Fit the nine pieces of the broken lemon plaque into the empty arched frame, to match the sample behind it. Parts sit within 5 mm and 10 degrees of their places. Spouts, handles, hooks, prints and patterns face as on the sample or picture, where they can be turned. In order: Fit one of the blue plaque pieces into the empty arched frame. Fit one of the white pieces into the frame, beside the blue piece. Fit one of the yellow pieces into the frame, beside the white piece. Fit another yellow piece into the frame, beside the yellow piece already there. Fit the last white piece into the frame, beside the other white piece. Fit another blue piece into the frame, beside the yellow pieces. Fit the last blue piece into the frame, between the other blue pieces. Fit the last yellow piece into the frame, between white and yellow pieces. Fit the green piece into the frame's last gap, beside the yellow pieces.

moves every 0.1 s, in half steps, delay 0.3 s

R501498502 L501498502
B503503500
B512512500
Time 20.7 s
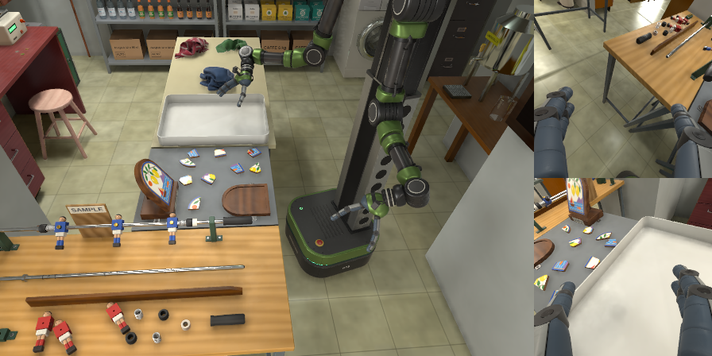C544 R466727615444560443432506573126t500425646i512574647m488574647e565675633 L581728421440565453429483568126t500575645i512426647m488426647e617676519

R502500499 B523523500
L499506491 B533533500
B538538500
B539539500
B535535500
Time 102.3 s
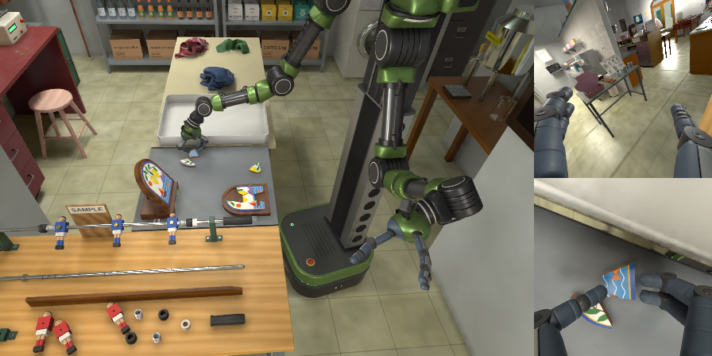C544 R427766559500600501586499551037t500473629i512527631m488527631e524686587 L571656345444518419430542558126t500575645i512426647m488426647e607687451

R500510500
R501514502
R501512502
hold
hold
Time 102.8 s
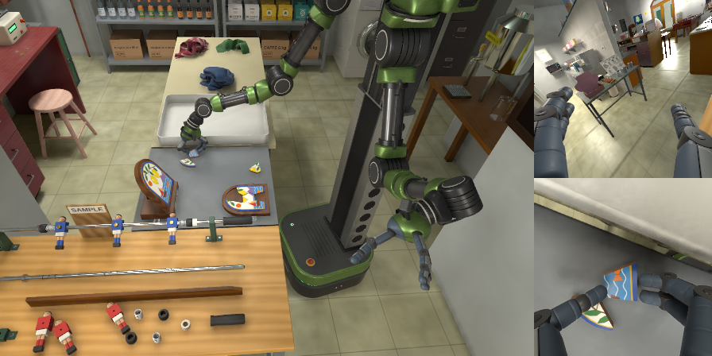C544 R427767558500600501586499551037t500473629i512527631m488527631e523686586 L571656345444518419430542558126t500575645i512426647m488426647e607687451

hold
Rt500504500i500496500m500496500
Rt500505500i500495500m500495500
Rt500505500i500495500m500495500
Rt500501499i500499499m500499499
Rt500503498i500498498m500498498
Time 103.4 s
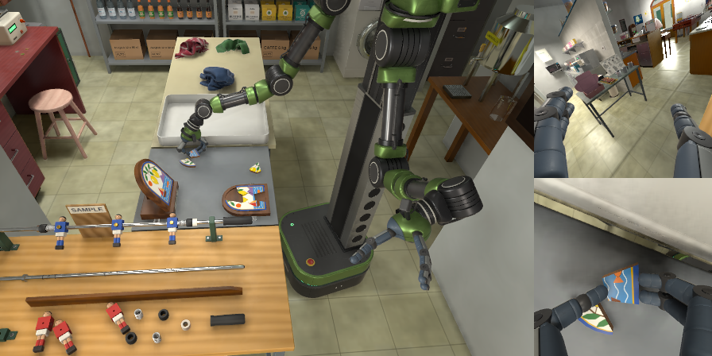C544 R427768558500600501586500552032t500475629i512525631m488525631e522685586 L571656345444518419430542558126t500575645i512426647m488426647e607687451

Rt500505497i500496498m500496498
Rt500506497i500495498
Rm500495498
hold
Rt500506498
R503496500
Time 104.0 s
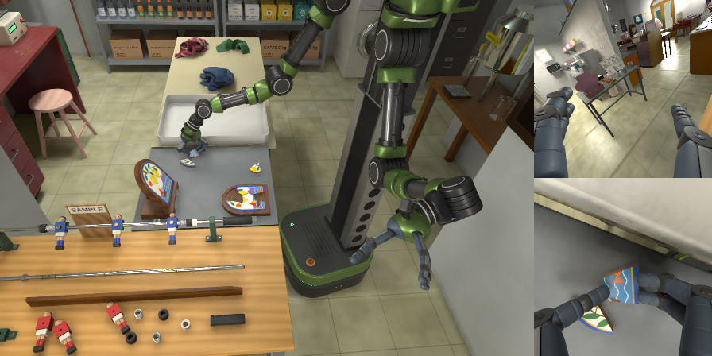C544 R427768558500600501586500552031t500476629i512525631m488524631e522686586 L571656345444518419430542558126t500575645i512426647m488426647e607687451

R506484498
R513470493498496501500
R526462481499480508500
R539464472496460515500
R544470468496442522500
R544476468496432525500
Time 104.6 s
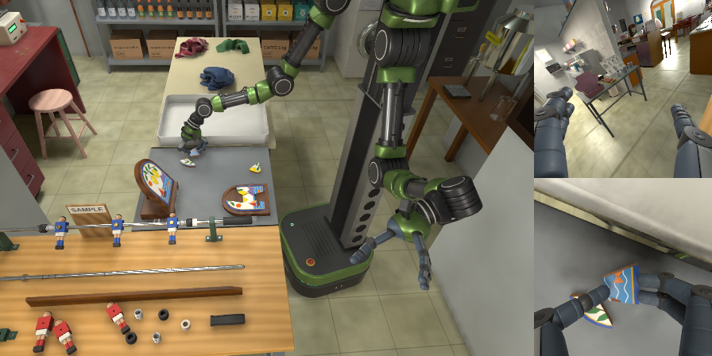C544 R429765557499600500584501554031t500476629i512525631m488524630e526687587 L571656345444518419430542558126t500575645i512426647m488426647e607687451

R542482470497428527500
R541486471500426527500
R541488471503424528500
R541490471506422528500
R542490470508420529500
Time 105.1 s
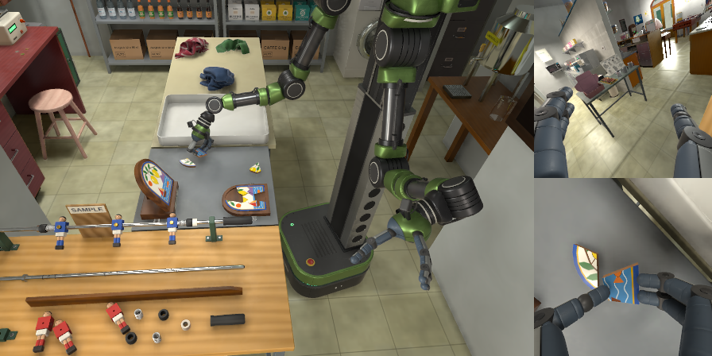C544 R437760550483598495550513586031t500476629i512525631m488524630e538692589 L571656345444518419430542558126t500575645i512426647m488426647e607687451

R541492468509420530500
R541492468512420531500
R541494468514420529500
R543494467517420530500
R544494468518420529500
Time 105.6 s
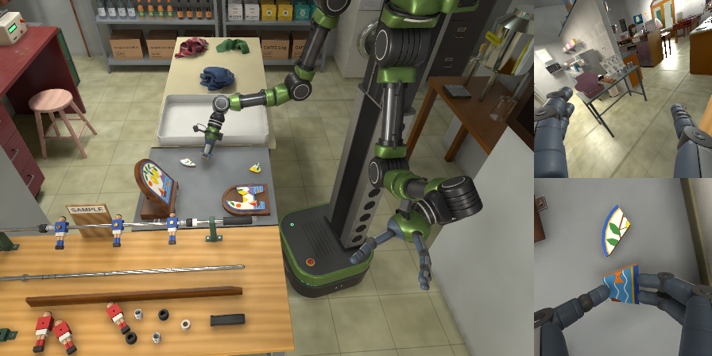C544 R445758543468594487494512599031t500476629i512525631m488524630e544694591 L571656345444518419430542558126t500575645i512426647m488426647e606687451

R544494468521422529500
R542494470521422529500
R543496467524422530500
R543496467526422528500
R543496467528424529500
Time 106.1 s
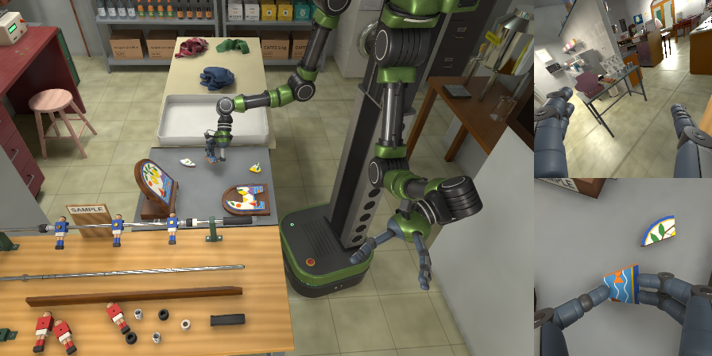C544 R454757536458588478441492580031t500476629i512525631m488524630e548695590 L571656345444518419430542558126t500575645i512426647m488426647e606687451

R544496468528424529500
R544496468528424529500
R543496467530424528500
R543498467533424528500
R543498467533424528500
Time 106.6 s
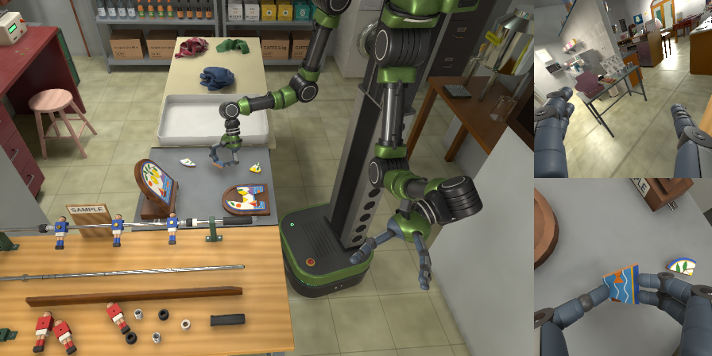C544 R462757529454584470413464534031t500476629i512525631m488524630e550695589 L571656345444518419430542558126t500575645i512426647m488426647e606687451

R543498467534424527500
R543498467533426525500
R543496467535426524500
R543498467535426524500
R540498466535424524500
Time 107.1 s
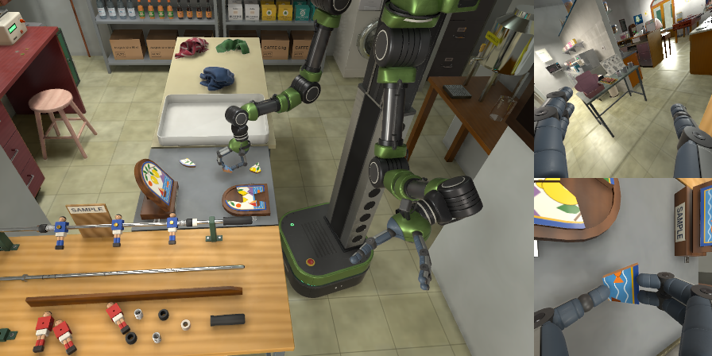C544 R471756521455582465420446475031t500476629i512524631m488524630e552695587 L571656345444518419430542558126t500575645i512426647m488426647e606687451

R540498466536424523500
R538498467535424521500
R540498466535424521500
R539498469536424519500
R539498469536424519500
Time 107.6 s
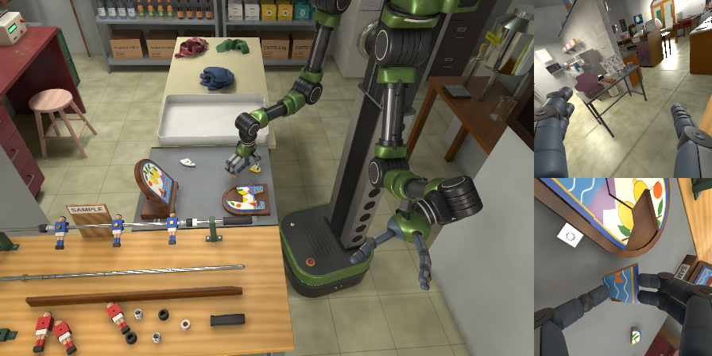C544 R479756514461584463457448427031t500476629i512524631m488524630e553695584 L571656345444518419430542558126t500575645i512426647m488426647e606687451

R539500469535422517500
R539500469533422515500
R538500470534422513500
R535500470534422513500
R535500470533422511500
